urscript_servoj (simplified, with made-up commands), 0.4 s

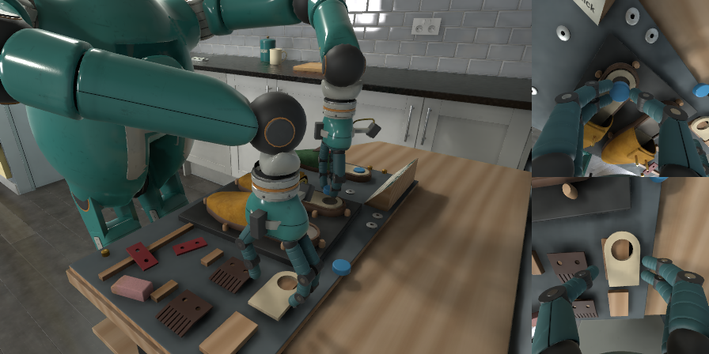R joints 86 43 -83 68 -89 75 -136, 570 -174 847, 1 1 -100, 100 -2 1, 60, tips 0 -39 146, 12 38 146, -12 38 147. L joints 102 38 -101 76 -75 67 3, 529 87 882, -1 0 -100, 62 -79 0, 22, tips 0 21 145, 12 -18 147, -12 -18 146. Torso joints 478. Base. Camera 778 -489 1192, -53 73 -43, 81 58 0
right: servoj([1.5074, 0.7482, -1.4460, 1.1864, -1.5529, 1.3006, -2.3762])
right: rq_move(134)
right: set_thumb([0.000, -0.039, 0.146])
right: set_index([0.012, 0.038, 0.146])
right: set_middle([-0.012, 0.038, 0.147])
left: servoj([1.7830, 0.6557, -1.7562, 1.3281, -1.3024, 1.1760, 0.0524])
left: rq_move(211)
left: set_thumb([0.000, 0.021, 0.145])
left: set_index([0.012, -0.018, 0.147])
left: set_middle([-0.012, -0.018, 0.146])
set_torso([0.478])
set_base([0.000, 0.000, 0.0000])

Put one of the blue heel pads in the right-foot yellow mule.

right: servoj([1.4855, 0.7288, -1.4529, 1.1629, -1.5658, 1.2766, -2.3828])
right: rq_move(132)
right: set_thumb([0.000, -0.040, 0.146])
left: servoj([1.7519, 0.6334, -1.7631, 1.3032, -1.3166, 1.1546, 0.0459])
left: rq_move(242)
left: set_thumb([0.000, 0.016, 0.144])
left: set_index([0.012, -0.015, 0.145])
left: set_middle([-0.012, -0.015, 0.145])
